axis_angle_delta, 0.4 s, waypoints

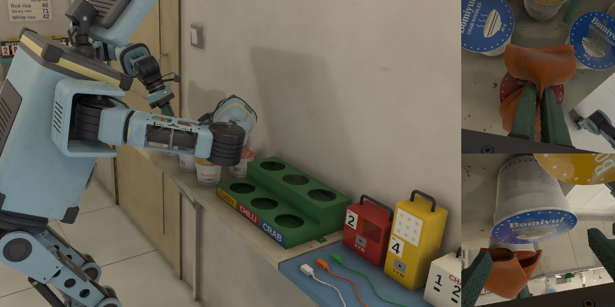R 440 -61 100, -38 64 -67, -86 -51 0, 106. L 431 72 131, 29 -35 -89, -76 -65 0, 8. Base. Camera -281 -1426 692, 50 78 -38, 85 -53 3

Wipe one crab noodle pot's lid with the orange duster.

right position: 0.0 0.0 -1.6; rotation: -0.64 0.76 0.00 0.5; gripper: 10.3
left position: 0.1 0.3 0.3; rotation: -0.29 0.21 -0.93 0.1; gripper: 0.6
